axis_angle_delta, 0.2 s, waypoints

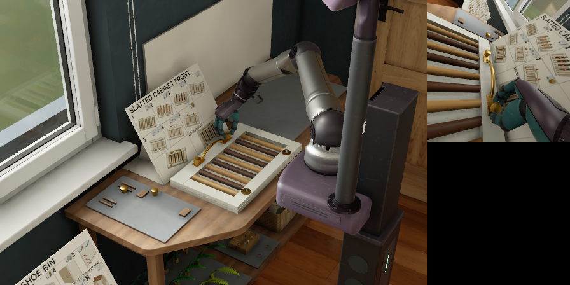R 595 -280 58, 0 0 -100, 54 84 0, 19, tips 15 28 124, 24 61 125, 6 61 125, -10 40 59, -21 40 53. Base. Camera -540 1453 1382, 47 -69 -55, -83 -56 -1

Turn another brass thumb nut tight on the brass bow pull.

position: -0.1 0.0 0.0; rotation: 0.00 0.00 -1.00 35.6; gripper: 0.3; thumb: 0.0 0.8 -0.2; index: -0.1 -0.4 -0.2; middle: 0.0 -0.4 -0.2; ring: 0.0 0.1 -0.1; little: 0.0 0.1 -0.2
base: 0.0 0.0 0.0
